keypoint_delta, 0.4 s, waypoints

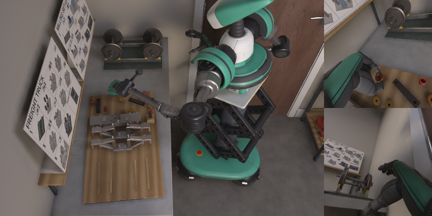R 151 1252 1426, -98 15 -14, -18 -95 24, 96, tips 15 -12 123, 21 106 124, 4 106 125, -13 107 122, -28 104 102. L -200 1209 1015, 16 96 22, 75 2 -66, 10, tips 15 -30 124, 16 -66 125, 6 -44 65, -9 -41 58, -21 -40 52. Base. Camera 1299, -1 79 61, 100 1 0

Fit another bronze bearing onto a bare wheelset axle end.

Rt500500500i500500500m500500500r500500500l500500500 L430530511511484550522485531t501493499i501508498m500499498r499499499l500500500 B500500500
